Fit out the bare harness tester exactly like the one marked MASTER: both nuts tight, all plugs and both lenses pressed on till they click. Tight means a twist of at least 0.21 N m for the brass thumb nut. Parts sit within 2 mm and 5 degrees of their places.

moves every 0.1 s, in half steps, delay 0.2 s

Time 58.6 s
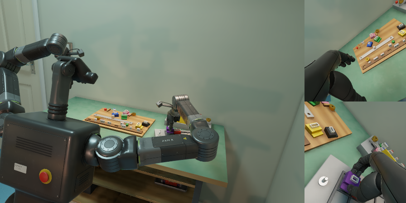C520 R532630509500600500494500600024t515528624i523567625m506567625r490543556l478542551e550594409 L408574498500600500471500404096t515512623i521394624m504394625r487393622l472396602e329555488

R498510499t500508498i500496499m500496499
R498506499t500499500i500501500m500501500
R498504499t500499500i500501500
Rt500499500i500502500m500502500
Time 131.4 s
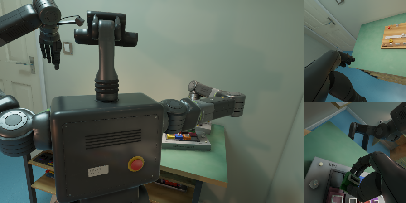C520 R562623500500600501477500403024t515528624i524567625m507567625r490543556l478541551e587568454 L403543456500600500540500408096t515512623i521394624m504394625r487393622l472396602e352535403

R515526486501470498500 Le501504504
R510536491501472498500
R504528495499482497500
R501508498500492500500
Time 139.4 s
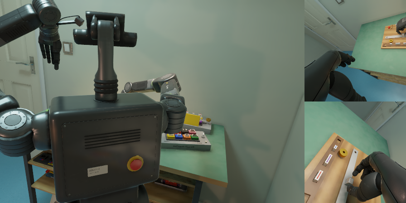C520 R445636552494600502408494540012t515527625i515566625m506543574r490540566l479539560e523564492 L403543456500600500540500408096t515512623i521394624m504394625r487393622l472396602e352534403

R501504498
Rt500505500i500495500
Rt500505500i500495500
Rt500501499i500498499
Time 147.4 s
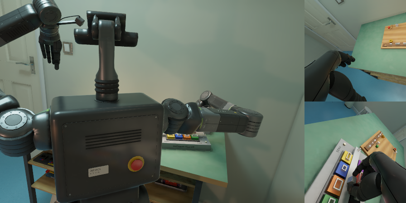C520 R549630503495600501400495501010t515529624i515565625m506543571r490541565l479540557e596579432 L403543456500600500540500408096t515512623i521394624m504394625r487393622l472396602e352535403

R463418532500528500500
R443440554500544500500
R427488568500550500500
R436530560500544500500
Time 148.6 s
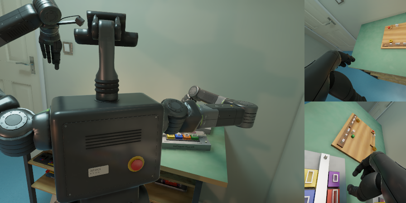C520 R535624518495600503409494540011t515529624i515565625m507543574r490541566l478540559e594574440 L403543456500600500540500408096t515512623i521394624m504394625r487393622l472396602e352535403

Rt500483502i501517502m499505523
Rt500470501i504530501m498528544
Rt501466498i507532498m497552545
Rt501474497i506521498m498555529
Ri505512497m503537508
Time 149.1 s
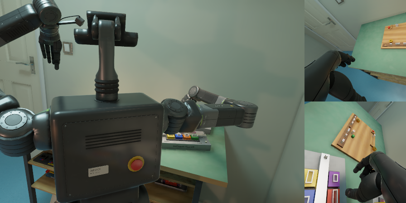C520 R535624518495600503409494540036t515514626i516582627m505547597r490541566l478540559e594574440 L403543456500600500540500408096t515512623i521394624m504394625r487393622l472396602e352535403

Rm503519500
hold
R496496501500502500500t500502501i501499500m501497500
R481498517500506500500t500508501i501494500m500488500
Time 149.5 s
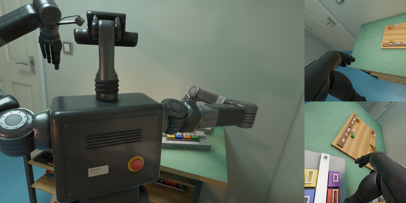C520 R535624518495600503409494540096t515488623i523602625m505602625r490541566l478540559e594574440 L403543456500600500540500408096t515512623i521394624m504394625r487393622l472396602e352535403

R462498535501514498500t500513501i501492499m500488500
R439500559501522498500t500513501m500488500
R421500574499530497500i500492499m500488500
R411502583498536499500i500489500m500488500e444458593
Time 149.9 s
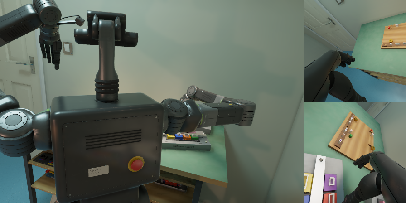C520 R532624521496600503410495544086t515494624i524595626m506595625r490541566l478540559e593572444 L403543456500600500540500408096t515512623i521394624m504394625r487393622l472396602e352535403

R407502588501540498500t499502498i500487500m500488500
R405502589501544498500t499507499i500488500m500489500
R402506591501548498500t500510500i500495500m500495500
R404508591500550500500t500511500i500495500m500495500
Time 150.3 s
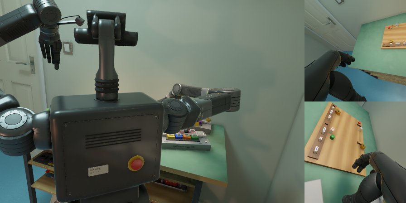C520 R516625537498600503423496564064t515504625i524583625m506582625r490541566l478540559e582564461 L403543456500600500540500408096t515512623i521394624m504394625r487393622l472396602e352534403

R404510591500554500500t500511500i500496500m500498500e379474584
R407512590501558498500t500501500i500497500m500497500r500500499e364480577
R409514589501560498500t500505499i499494499m500495499r500500498l501500499e356492566
R415522584500566500500t500503500i500499500m501500500r500499500l500499500e347510556
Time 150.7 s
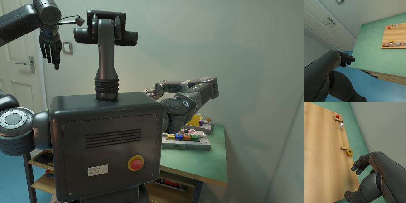C520 R497628556499600501448498586044t515515625i524575625m506574625r490541566l478540559e562559479 L403543456500600500540500408096t515512623i521394624m504394625r487393622l472396602e352534403

R425530573500566500500i500499500m500499500e344528545
R446538551501556498500t501509499i500497500m500498499r500500498l500500499e374538525
R470536525501540498500t500501500i500501500m500501500r500501500l500500501e421544512
R491526507500524500500t500499500
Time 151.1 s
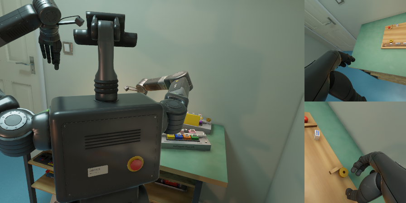C520 R480633573500600500489500599037t515520624i524572625m507572625r490540566l478539559e532560491 L403543456500600500540500408096t515512623i521394624m504394625r487393622l472396602e352535404

R502510501502510501500m500503501r500500502
hold
hold
hold
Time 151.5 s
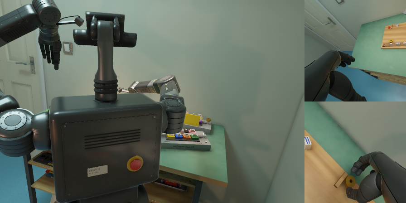C520 R476638576500600499508501600037t515521624i524573625m507573625r490541566l478539560e522566492 L403543456500600500540500408096t515512623i521394624m504394625r487393622l472396602e352535404

hold
hold
R503498499
hold
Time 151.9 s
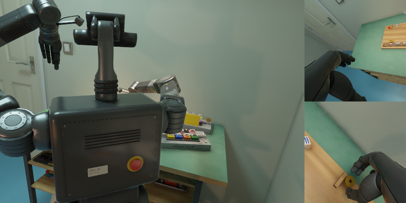C520 R476638576500600500507500600038t515520624i524573625m506573625r490540566l478539560e523566492 L403543456500600500540500408096t515512623i521394624m504394625r487393622l472396602e352535404

hold
hold
R499506496500502500500
R498512495
R498514495500502500500
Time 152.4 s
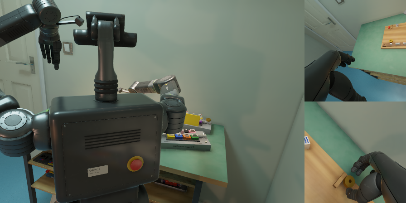C520 R477638576500600500507500600038t515520624i524573625m506573625r490540566l478539560e523566492 L403543456500600500540500408096t515512623i521394624m504394625r487393622l472396602e352535404

R499510497t500504500i500498500m500497500
R501508496t500506500i500492500m500495500
R501504496i500490500m500495500
Rt500505500i500496500m500495500
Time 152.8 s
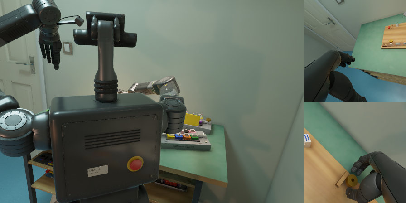C520 R476641576500600500509500600037t515521624i524573625m506573625r490540566l478539560e522568493 L403543456500600500540500408096t515512623i521394624m504394625r487393622l472396602e352535404

Rt500504500i500501500m500495500
Rt500501500m500495500
Rt500504499i499495499m500499499r500500499l501500499
Rt501509498i499492499m500497498r500500497l501500497
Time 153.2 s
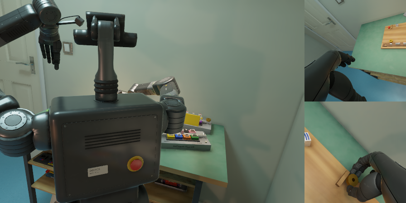C520 R476642576500600500509500600025t515527625i524567625m506566625r490540566l478539560e522568493 L403543456500600500540500408096t515512623i521394624m504394625r487393622l472396602e352535404

R501486498500496500500t501513496i499491498m500495497
R501466496500490500500r500500497
R512446489500472500500t501513496i499492498m500494498r500500497l501501497
R529436478500446500500r500500497
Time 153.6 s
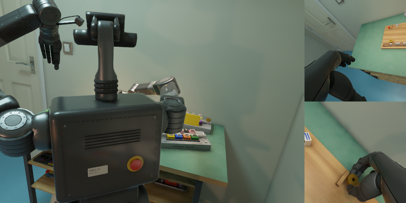C520 R476641576500600500507500600022t515528624i524566625m506565624r490540564l479539557e522568493 L403543456500600500540500408096t515512623i521394624m504394625r487393622l472396602e352535404

R547442468500428500500t502514496i499491498r500500497e607480479
R562456458499420502500t502516496i499490498m499493498r500500497l500500498e612492472
R563472459499428502500t502518495i499489497m499492497l500500498
R555482464501444503500r500501497l500500498
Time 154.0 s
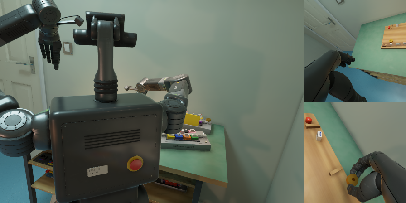C520 R483630571501600500470500596021t515529624i524565626m507565624r490540560l479540555e537563490 L403543456500600500540500408096t515512623i521394624m504394625r487393622l472396602e352535403

R535492474502466501500t502518494l500501498
R515496486500484500500
hold
Rr499501499l500501499
